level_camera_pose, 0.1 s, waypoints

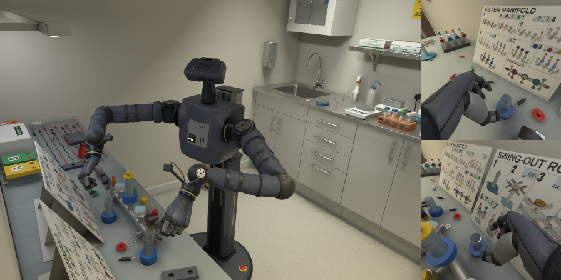R -399 676 1108, 47 84 -27, -49 0 -87, 31, tips 15 15 124, 15 79 125, 7 44 74, -10 41 66, -21 39 60. L -136 677 870, -54 84 -1, -1 0 100, 31, tips 15 -15 124, 15 -79 126, 7 -43 74, -10 -40 66, -21 -39 59. Base. Camera 793, 1 38 93, 100 -4 0
R400669527547584473451500413031t500500500i500500500m500500500r500500500l500500500 L466669468446584499499500600031t500500500i500500500m500500500r500500500l500500500 B500500500

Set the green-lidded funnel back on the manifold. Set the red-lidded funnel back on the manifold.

R405678524546585473450500413029t501501500i501498500r500500499 L461678468445584499499500600028t500497500i500503500m499500500l500499500
